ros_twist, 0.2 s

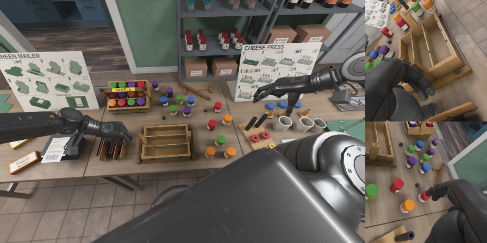R 197 -475 1073, 0 0 -100, 89 45 0, 96, tips 15 -12 123, 23 106 124, 6 106 125, -10 40 67, -21 39 60. L 410 81 894, -2 -7 -100, 27 96 -7, 10, tips 15 -34 124, 23 -59 125, 7 -59 125, -10 -40 66, -22 -39 60. Base. Head -27 56. Camera 53 -34 1460, 50 -25 -83, -45 -89 0

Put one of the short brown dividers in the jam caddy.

right_twist: {linear: {x: 0.005, y: -0.001, z: -0.001}, angular: {x: 0.00, y: 0.00, z: 0.00}}
right_gripper: {position: 0.096}
right_thumb: {thumb_x: 0.000, thumb_y: 0.000, thumb_z: 0.000}
right_index: {index_x: 0.000, index_y: 0.000, index_z: 0.000}
right_middle: {middle_x: 0.000, middle_y: 0.000, middle_z: 0.000}
right_ring: {ring_x: 0.000, ring_y: 0.000, ring_z: 0.000}
right_little: {little_x: 0.000, little_y: 0.000, little_z: 0.000}
left_twist: {linear: {x: 0.094, y: 0.030, z: 0.000}, angular: {x: 0.00, y: -0.02, z: -0.38}}
left_gripper: {position: 0.010}
left_thumb: {thumb_x: 0.000, thumb_y: 0.000, thumb_z: 0.000}
left_index: {index_x: 0.000, index_y: 0.000, index_z: 0.000}
left_middle: {middle_x: 0.000, middle_y: 0.000, middle_z: 0.000}
left_ring: {ring_x: 0.000, ring_y: 0.000, ring_z: 0.000}
left_little: {little_x: 0.000, little_y: 0.000, little_z: 0.000}
cmd_vel: {linear: {x: 0.000, y: 0.000}, angular: {z: 0.00}}
head: {pan: 0.00, tilt: 0.00}
